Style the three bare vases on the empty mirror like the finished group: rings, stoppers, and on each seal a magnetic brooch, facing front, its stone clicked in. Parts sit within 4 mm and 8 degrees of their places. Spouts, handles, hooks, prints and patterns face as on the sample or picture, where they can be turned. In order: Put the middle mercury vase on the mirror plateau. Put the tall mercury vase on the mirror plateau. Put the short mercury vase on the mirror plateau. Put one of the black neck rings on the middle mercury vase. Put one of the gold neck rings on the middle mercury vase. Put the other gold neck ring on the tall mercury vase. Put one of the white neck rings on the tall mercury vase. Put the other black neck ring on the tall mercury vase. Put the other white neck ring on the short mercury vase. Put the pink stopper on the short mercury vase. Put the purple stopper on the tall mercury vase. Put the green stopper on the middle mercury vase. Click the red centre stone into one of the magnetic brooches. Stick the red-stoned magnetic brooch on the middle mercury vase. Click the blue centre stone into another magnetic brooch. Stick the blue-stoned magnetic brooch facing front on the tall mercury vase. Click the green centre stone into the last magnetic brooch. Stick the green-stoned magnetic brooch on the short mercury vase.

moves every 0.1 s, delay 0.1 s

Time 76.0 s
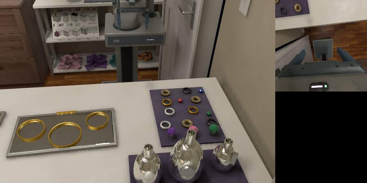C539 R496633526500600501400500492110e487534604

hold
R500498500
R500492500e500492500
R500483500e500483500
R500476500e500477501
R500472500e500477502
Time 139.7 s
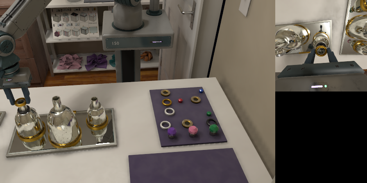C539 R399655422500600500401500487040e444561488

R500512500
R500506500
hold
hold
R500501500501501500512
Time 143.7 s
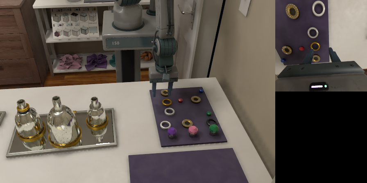C539 R529679461499600501400500491052e520540496

R509504500
hold
hold
hold
hold
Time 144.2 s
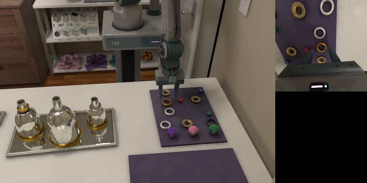C539 R532681461500600501400500492052e521541496

R500505500
R499511501
R499517501
R499517501
R500515500
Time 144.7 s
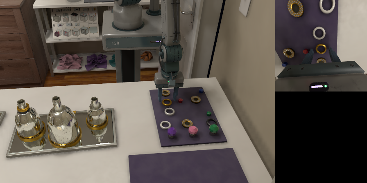C539 R532687462500600501400500492052e522545492

R500510500
R500505500
R500501500
hold
R500500500499501500460
R500500500499501500460
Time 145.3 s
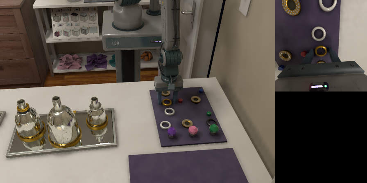C539 R532689462500600501400500492052e522548491

R500500500500500500460
R500500500501500500490
R500500500500500500490
R500500500500500500490
hold
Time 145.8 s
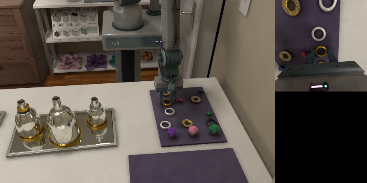C539 R532689462500600500400500492041e522548491

hold
hold
hold
R497491499
R491482495
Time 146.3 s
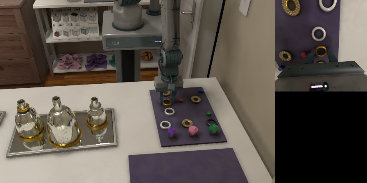C539 R532688462500600501400500492041e522547491

R478475488500499500500
R466473481
R458472476500499500500
R456471475
R456472475500499501500
